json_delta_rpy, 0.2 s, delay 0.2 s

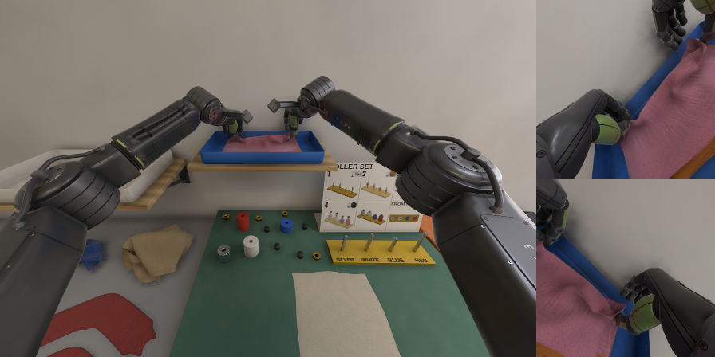R 759 -78 411, 40 0 -92, 89 22 39, 30, tips 15 24 124, 21 70 125, 4 70 126, -12 70 122, -28 72 109. L 749 114 392, 41 0 -91, -88 27 -40, 0, tips 16 -53 119, 22 -59 126, 4 -56 125, -12 -50 122, -28 -52 109. Base. Head 0 32. Camera 113 1 613, 85 0 -52, 0 -100 0

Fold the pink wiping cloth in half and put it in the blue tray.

{"right": {"position": {"x": -3.1, "y": -1.2, "z": 7.3}, "grip": 0.35, "index": {"index_x": 0.0, "index_y": 0.9, "index_z": 0.0}, "middle": {"middle_x": 0.0, "middle_y": 0.9, "middle_z": 0.0}}}
